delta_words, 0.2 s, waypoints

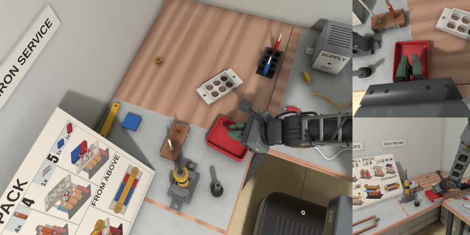R 107 766 296, -68 68 27, 37 0 93, 10. Camera 828, -7 91 41, 100 8 0

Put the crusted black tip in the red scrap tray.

R down 12 near 1 close 10
